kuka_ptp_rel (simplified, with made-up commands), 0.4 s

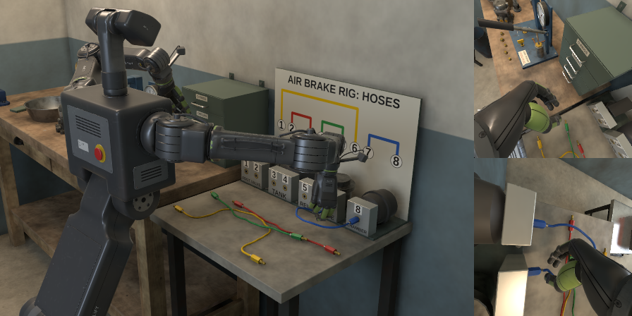R joints 84 55 -99 82 -85 82 -28, 500 -322 64, 22 53 -82, -55 -62 -56, 19, tips 15 30 124, 23 65 125, 6 64 125, -10 40 65, -21 39 59. L joints 113 52 -90 135 -95 101 -6, 400 178 295, 41 -44 -80, -18 -90 40, 16, tips 15 -31 124, 23 -62 126, 6 -62 125, -10 -40 66, -21 -39 59. Torso joints 463. Base. Camera -743 -1230 816, 65 67 -36, 71 -70 -1

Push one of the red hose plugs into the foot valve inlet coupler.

R: PTP_REL {A1 4.35, A2 3.04, A3 0.67, A4 5.98, A5 -1.15, A6 6.46, A7 -4.52}
R: GRIP(16.3)
R: SET_thumb({thumb_x 0.2, thumb_y 1.4, thumb_z -0.9})
R: SET_middle({middle_x 0.8, middle_y -2.8, middle_z 0.8})
L: PTP_REL {A1 -0.07, A2 -0.02, A3 -0.05, A4 -0.14, A5 -0.08, A6 -0.05, A7 -0.12}
L: GRIP(15.9)
